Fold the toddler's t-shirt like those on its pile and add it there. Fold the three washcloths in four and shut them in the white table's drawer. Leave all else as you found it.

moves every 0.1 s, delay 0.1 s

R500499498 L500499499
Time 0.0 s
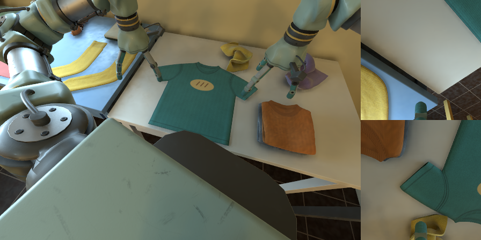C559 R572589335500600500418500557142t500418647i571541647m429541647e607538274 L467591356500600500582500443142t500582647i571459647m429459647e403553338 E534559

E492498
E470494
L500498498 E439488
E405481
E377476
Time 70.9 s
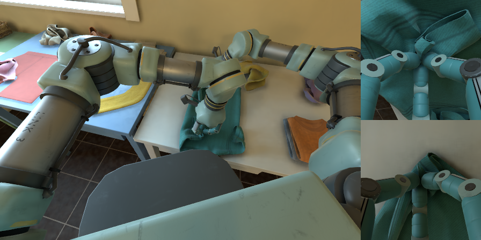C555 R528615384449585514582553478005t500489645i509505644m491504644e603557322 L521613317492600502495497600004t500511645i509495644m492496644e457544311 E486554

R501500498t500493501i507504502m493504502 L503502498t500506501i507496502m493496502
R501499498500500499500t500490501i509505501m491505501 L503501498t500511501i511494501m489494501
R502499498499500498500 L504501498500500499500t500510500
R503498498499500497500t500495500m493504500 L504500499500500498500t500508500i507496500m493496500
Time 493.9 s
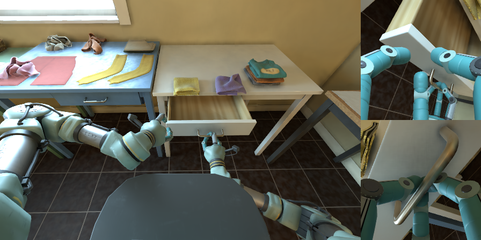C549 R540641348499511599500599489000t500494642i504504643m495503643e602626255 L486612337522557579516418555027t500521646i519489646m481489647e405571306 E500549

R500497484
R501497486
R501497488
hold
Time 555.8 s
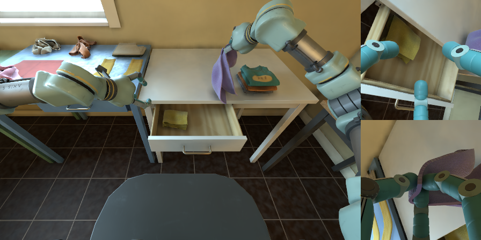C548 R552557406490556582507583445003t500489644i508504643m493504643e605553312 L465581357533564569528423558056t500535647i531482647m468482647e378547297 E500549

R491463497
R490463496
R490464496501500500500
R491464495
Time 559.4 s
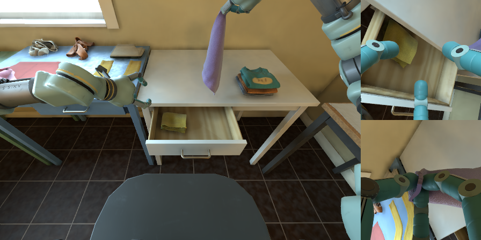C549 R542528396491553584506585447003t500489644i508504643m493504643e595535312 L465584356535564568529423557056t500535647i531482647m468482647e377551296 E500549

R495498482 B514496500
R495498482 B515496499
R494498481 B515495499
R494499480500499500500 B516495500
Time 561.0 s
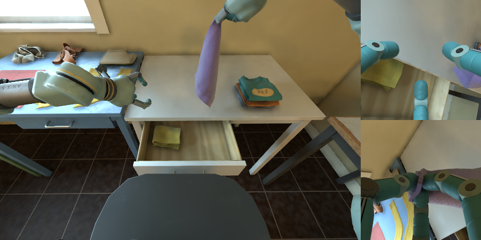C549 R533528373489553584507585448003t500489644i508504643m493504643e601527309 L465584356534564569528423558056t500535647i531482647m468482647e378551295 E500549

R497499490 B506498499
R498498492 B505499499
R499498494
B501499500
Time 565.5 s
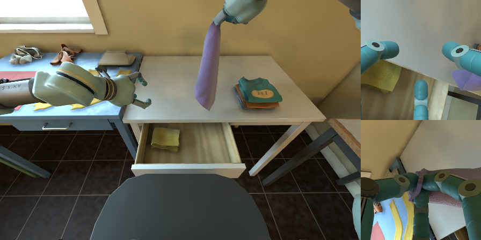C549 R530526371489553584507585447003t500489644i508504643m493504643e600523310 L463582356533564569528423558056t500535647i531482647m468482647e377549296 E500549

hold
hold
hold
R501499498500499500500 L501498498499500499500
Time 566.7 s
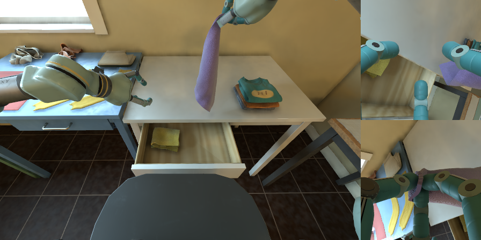C549 R530526368474553580517585449003t500489644i507505643m493504643e605529308 L465580353542566562515427567056t500535647i531482647m468482647e375548293 E500549

R501499493500487501500 L503491491492499489500
R501499492500487500500 L503492491492499490500
R501499492500487500500 L503492491492498490500
R501499492500487500500 L503492491492498489500
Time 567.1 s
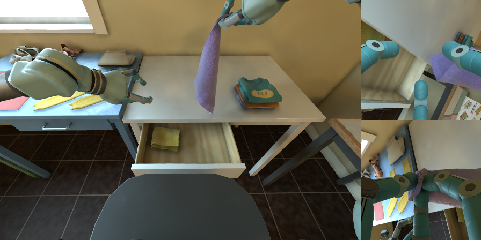C549 R530526366461553575524585453003t500489644i507505643m493504643e608534307 L466577350549566556505433574056t500535647i531482647m468482647e373547291 E500549

R501499493500487500500 L503492491492498489500
R501499493500487500500 L503493491492499489500
R500499493500487500500 L503493491492499489500
R500499493500487500500 L503494491491499489500
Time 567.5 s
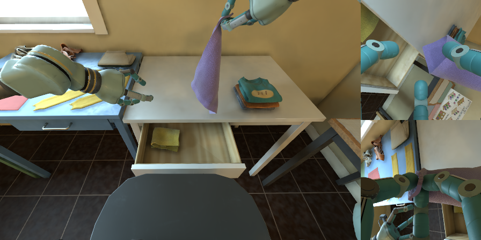C549 R530527363450553568531585457003t500489644i507505643m493504643e611538306 L467575347557565551495441581056t500535647i531482647m468482647e371548288 E500549

R500499493500487500500 L503494491491499489500
R500499493500487501500 L503494491492498489500
R501499493500487501500 L504494490492498490500
R501499493500487500500 L504494490492498490500
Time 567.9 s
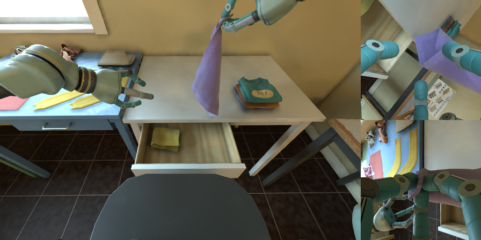C549 R529527361440553560537585462003t500489644i507505643m493504643e613541305 L468573344564561546486451586056t500535647i531482647m468482647e369548286 E500549

R501499493500487500500 L504494490492499489500
R500499493500487500500 L504494491492499489500
R500499493500487500500 L504494491492499489500
R500499493500487500500i491494495 L504495490491499489500
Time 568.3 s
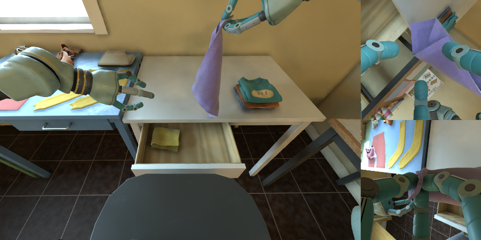C549 R529527359431553550543585469003t500488644i507505643m493504643e613544305 L470572341571557541479461590056t500535647i531482647m468482647e368550283 E500549

R500499493500487500500 L504495490491498489500
R500499494500487500500 L504495490492498489500
R500499494501487500500t500508496m509494494 L504495490492498490500
R500499494501487500500 L504495490492499489500
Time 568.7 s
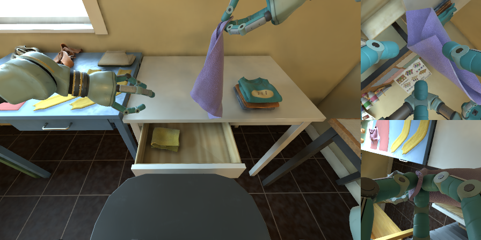C549 R529527357425553539547585476002t500488644i506504643m494505643e613546305 L471570338577551537472474593056t500535647i531482647m468482647e366551281 E500549

R500500493500487500500t500509496 L505495490492499489500
R500499493500487500500e489508509 L505495490492499489500
R500499494500487500500e487510511 L505495490492499490500e499504497
R500499494500488500500i491494494e485511511 L504496491492499490500e497503495
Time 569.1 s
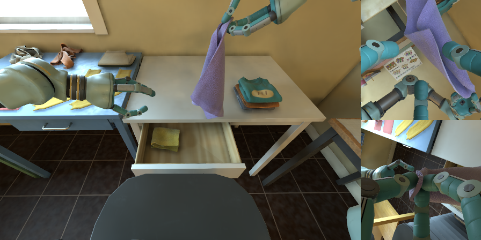C549 R529527355420553527550585484002t500488644i506505643m494505643e611547307 L473568334583545534469487594056t500535647i531482647m468482647e365553279 E500549

R500498495500489500500e488507510 L504496492493499491500e499502497
R500500495500492500500e490506508 L503497493495499493500
R500499496500494500500e491504506 L503497494496499495500
R500499497e494504504
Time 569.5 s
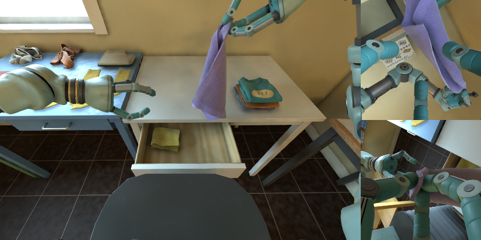C549 R532527352417553517552585490002t500488644i506505643m494505643e610550308 L477567331587539531467498594056t500535647i531482647m468482647e367554276 E500549

Re496501503
hold
hold
hold
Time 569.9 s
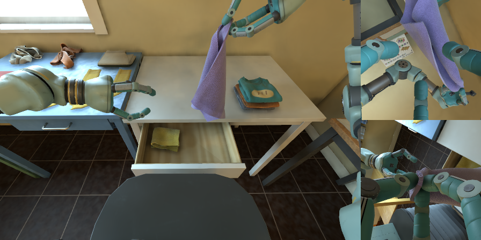C549 R531527351417553515552585491002t500488644i506505643m494505643e609550309 L477567330587538531466500594056t500535647i531482647m468482647e367554276 E500549

hold
hold
hold
L502499498
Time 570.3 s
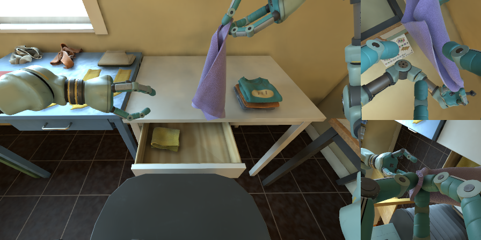C549 R531527351417553515552585491002t500488644i506505643m494505643e609550309 L477567330587538531466500594056t500535647i531482647m468482647e367554276 E500549

hold
hold
hold
hold
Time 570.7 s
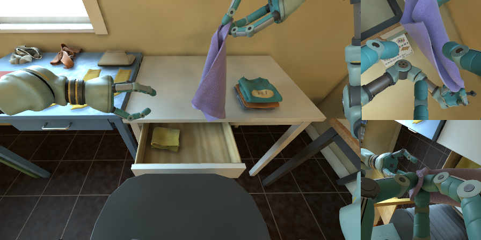C549 R531527351417553515552585491002t500488644i506505643m494505643e609550309 L478567330587538531466500594056t500535647i531482647m468482647e367554276 E500549

hold
hold
hold
hold
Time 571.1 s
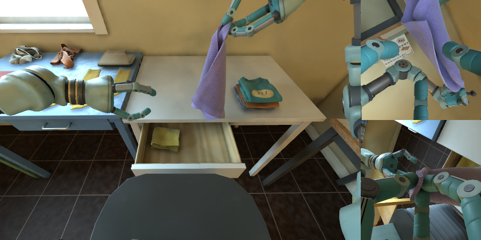C549 R531527351417553515552585491002t500488644i506505643m494505643e609550309 L478567330587538531466500594056t500535647i531482647m468482647e367554276 E500549

hold
hold
hold
hold
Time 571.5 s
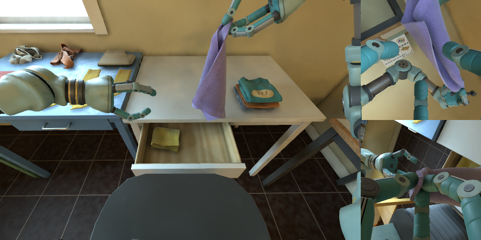C549 R531527351417553515552585491002t500488644i506505643m494505643e609550309 L478567330587538531466500594056t500535647i531482647m468482647e367554276 E500549

hold
hold
hold
hold
hold
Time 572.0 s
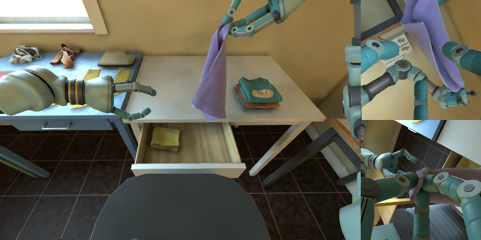C549 R531527351417553515552585491002t500488644i506505643m494505643e609550309 L478567330587538531466500594056t500535647i531482647m468482647e367554276 E500549

hold
hold
hold
hold
hold
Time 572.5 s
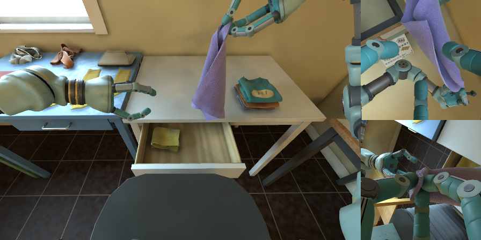C549 R531527351417553515552585491002t500488644i506505643m494505643e609550309 L478567330587538531466500594056t500535647i531482647m468482647e367554276 E500549

hold
hold
hold
hold
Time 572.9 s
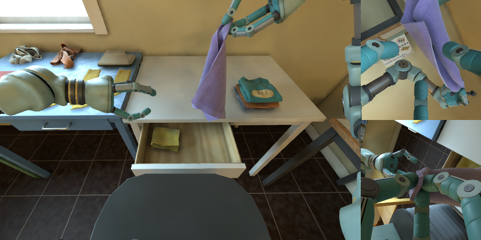C549 R531527351417553515552585491002t500488644i506505643m494505643e609550309 L478567330587538531466500594056t500535647i531482647m468482647e367554276 E500549

L503500501500502500500t500494500i496502500m505502500
L507501503499503499500
L513502508499506499500t500494500i496502500m505503500
L518504511498508499500t500496500i496503500m504503500
L523505515498511499500i496503500m504503500
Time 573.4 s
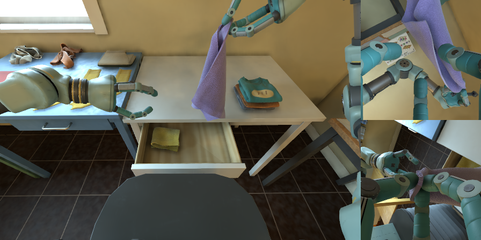C549 R531527351417553515552585491002t500488644i506505643m494505643e609550309 L480567331588537528469501595047t500530647i528484647m473484647e368555279 E500549

L527506517497512498500t500495499i495503499m505503499
L529506518497513498500t500499500i498501500m502501500
L528506517497513498500
L527506514497513498500
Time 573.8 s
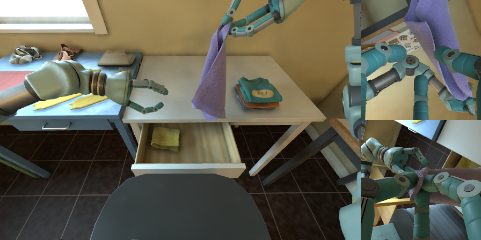C549 R531527351417553515552585491002t500488644i506505643m494505643e609550309 L488570337592537514483504598036t500525646i523487646m477487646e376560290 E500549

L525506510498512498500t500501500
L523505506498510498500
L520504502499507499500e520506517
L519504500
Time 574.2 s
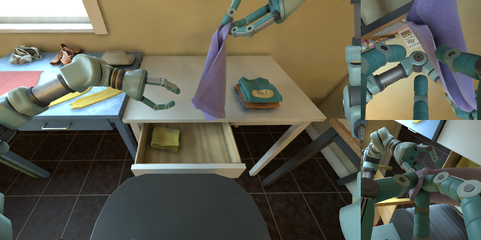C549 R531527351417553515552585491002t500488644i506505643m494505643e609550309 L497572341594535499498508600038t500527647i524487647m477487647e386565300 E500549

L517504499
L516504499
L515504498
L515504498
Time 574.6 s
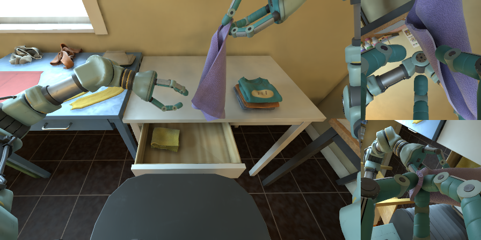C549 R529527352417553515552585491002t500488644i506505643m494505643e606551310 L500574342594534496501508600038t500527647i524487647m477487647e388567305 E500549

L514504498
L514504498
L513504499
L513504499
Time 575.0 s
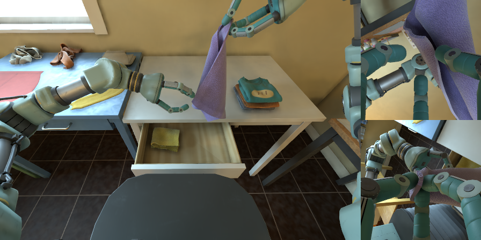C549 R529527352417553515552585491002t500488644i506505643m494505643e606551310 L505576342594534496501508600038t500527647i524487647m477487647e391568307 E500549

L513504498
L512503498
L511502498
L509502499
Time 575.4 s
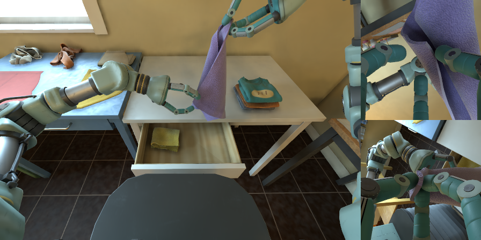C549 R529527352417553515552585491002t500488644i506505643m494505643e606551310 L510578342594534496501508600038t500527647i524487647m477487647e395569309 E500549

L506501499
L503500499
hold
hold
